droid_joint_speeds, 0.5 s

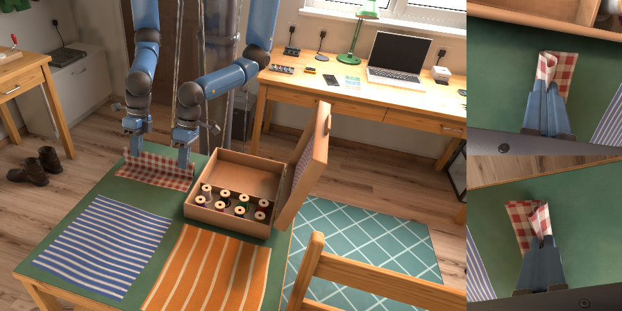R joints -23 -4 94 -8 -75 -66, 442 -102 837, 30 0 -95, -95 0 -30, 2. L joints -24 -4 93 -6 -74 -65, 441 65 836, 30 0 -95, 95 0 30, 2. Torso joints 781. Base. Camera 1122 377 1465, -77 -17 -62, -28 96 8

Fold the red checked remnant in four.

[-0.18, -0.27, 0.08, -0.23, 0.40, 0.28, 0.97, -0.20, -0.29, 0.09, -0.24, 0.43, 0.30, 0.97, 0.000, 0.000, 0.000, 0.000]
